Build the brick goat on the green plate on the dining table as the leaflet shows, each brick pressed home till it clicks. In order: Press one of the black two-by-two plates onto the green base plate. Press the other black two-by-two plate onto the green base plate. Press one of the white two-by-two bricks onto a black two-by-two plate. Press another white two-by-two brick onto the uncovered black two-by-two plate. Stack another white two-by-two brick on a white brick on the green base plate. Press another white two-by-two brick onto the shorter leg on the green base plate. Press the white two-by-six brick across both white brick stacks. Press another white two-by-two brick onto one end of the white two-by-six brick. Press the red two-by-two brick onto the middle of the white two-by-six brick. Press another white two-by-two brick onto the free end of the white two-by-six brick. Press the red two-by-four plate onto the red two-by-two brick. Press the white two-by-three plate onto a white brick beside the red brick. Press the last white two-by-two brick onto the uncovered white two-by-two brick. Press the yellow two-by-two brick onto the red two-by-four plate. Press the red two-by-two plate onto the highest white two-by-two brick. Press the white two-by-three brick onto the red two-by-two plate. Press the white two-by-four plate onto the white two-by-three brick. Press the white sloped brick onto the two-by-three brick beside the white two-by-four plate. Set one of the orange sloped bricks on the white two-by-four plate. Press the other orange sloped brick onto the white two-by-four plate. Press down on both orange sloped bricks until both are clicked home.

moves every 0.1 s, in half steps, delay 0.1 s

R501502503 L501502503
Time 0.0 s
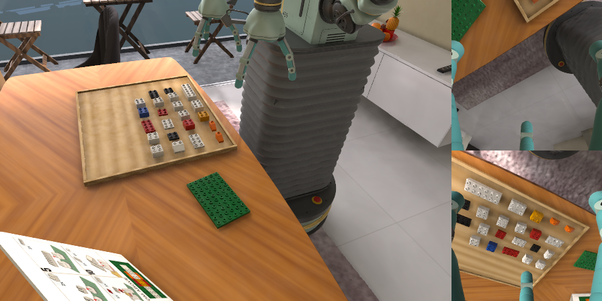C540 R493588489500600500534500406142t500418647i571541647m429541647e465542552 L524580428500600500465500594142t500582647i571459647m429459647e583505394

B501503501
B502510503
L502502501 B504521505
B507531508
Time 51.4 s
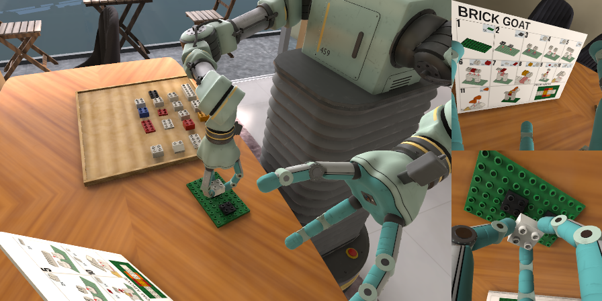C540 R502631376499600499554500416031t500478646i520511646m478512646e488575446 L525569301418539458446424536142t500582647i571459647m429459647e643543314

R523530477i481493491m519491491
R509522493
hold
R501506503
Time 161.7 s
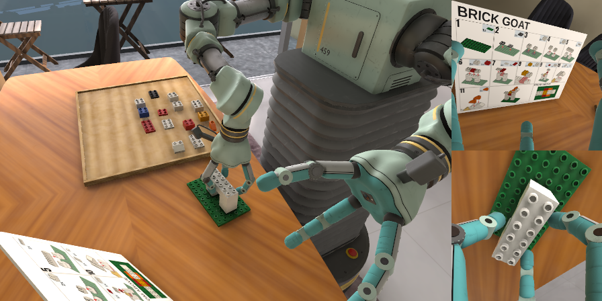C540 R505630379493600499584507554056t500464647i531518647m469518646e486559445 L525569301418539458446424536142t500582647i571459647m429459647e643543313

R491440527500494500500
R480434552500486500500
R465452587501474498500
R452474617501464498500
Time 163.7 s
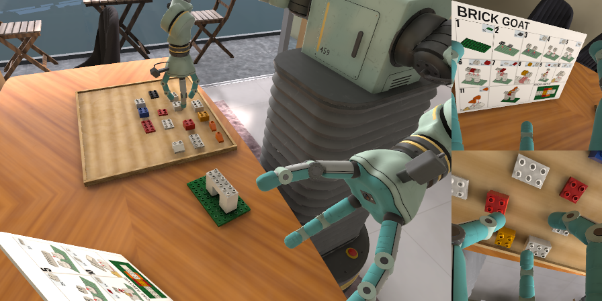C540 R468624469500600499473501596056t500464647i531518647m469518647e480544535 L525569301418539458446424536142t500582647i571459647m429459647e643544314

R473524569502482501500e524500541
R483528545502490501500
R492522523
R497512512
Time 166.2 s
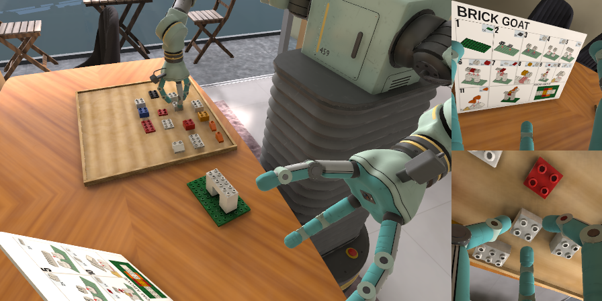C540 R462636482500600500461500592043t500470646i526515646m475515646e484549543 L525569301418539458446424536142t500582647i571459647m429459647e643544314

hold
hold
hold
hold
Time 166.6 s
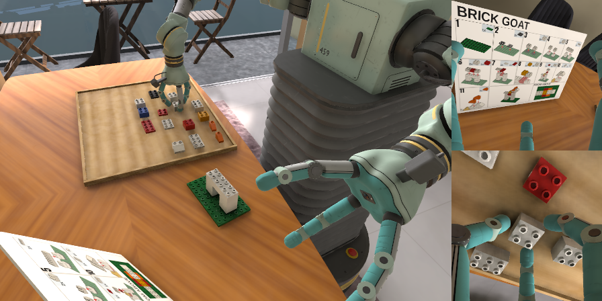C540 R462639482500600500461500592045t500470647i527515647m474515646e484550542 L525569301418539458446424536142t500582647i571459647m429459647e643544314

Rt500504500i497498500m503498500
Rt500505500i496498500m504498500
Rt500505500i496498500m504498500
Rt500505500i496498500m504498500
Rt500505500i496497500m504498500
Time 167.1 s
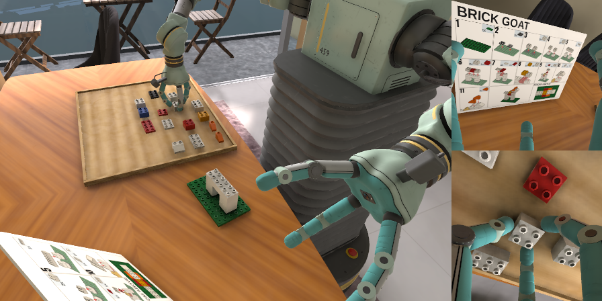C540 R462639482500600500461500592037t500475647i523514647m477514647e484550542 L525569301418539458446424536142t500582647i571459647m429459647e643544314

Rt500505500i499500500m499500500
Rt500503498i495497498m504497498
Rt500508496i488493495m512493495
Rt500511494i482490491m519490491
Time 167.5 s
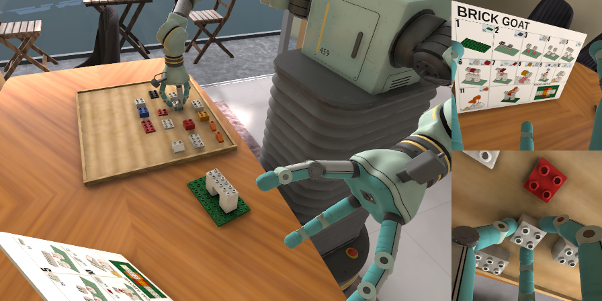C540 R462639482500600500461500592032t500479646i522513647m477512646e484550542 L525569301418539458446424536142t500582647i571459647m429459647e643544314

Rt500511495i482491491m519491491
Rm518493492
Ri481491491m517495492
hold
Rm518495492
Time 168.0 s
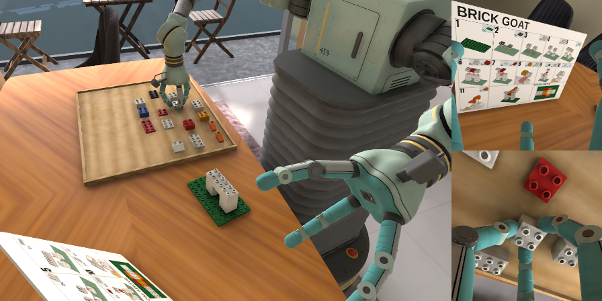C540 R462639482500600500461500592028t500481645i521511646m479509645e484550542 L525569301418539458446424536142t500582647i571459647m429459647e643544314

Rm517496493
hold
hold
R500484500
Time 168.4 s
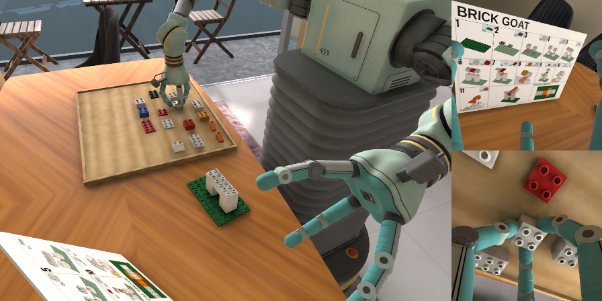C540 R462639482500600500461500592028t500481645i521512646m480510645e484550542 L525569301418539458446424536142t500582647i571459647m429459647e643544314

R502464496i481492491m518497493
R510444476
R522434449500498500500
R537442414502496501500
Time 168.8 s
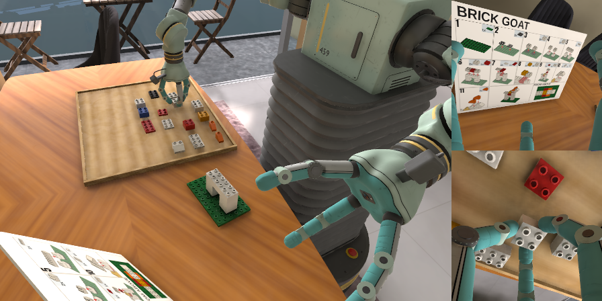C540 R462635481500600500461501592028t500481645i522511646m480511645e484548542 L525569301418539458446424536142t500582647i571459647m429459647e643544314

R548456388
R555470371502494501500t500508497i480492490m519497492
R558478364502494501500e454474369
R561480363502492501500
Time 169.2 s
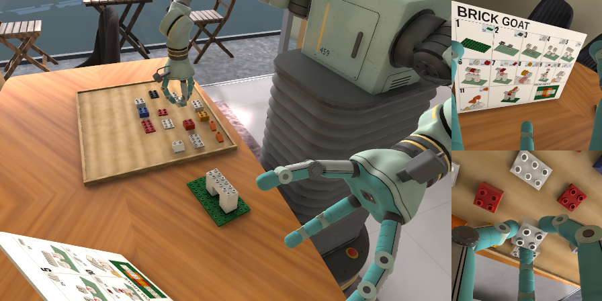C540 R469626466500600500459499591028t500481645i522512646m480511645e479544531 L525569301418539458446424536142t500582647i571459647m429459647e643544313

R561480363502492501500
R561480363500492500500
R561480363500492500500t500506497i479493490
R559480362499492502500
